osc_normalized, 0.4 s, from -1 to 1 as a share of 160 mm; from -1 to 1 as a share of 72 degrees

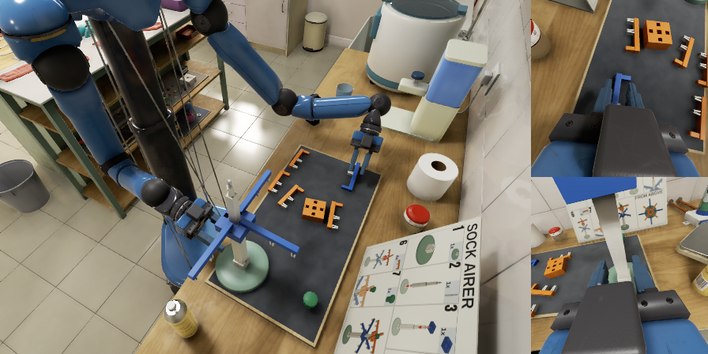R 554 -128 1153, 92 30 -26, 32 -95 0, 45. L 616 374 1090, 28 -66 -69, -91 -41 1, 28. Base. Camera 896 -298 1832, -48 43 -76, 68 74 0

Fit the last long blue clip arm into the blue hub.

[0.000, 0.000, 0.000, 0.000, 0.000, 0.000, 0.05, 0.004, 0.002, -0.019, 0.004, -0.001, -0.005, 0.41, 0.000, 0.000, 0.000]
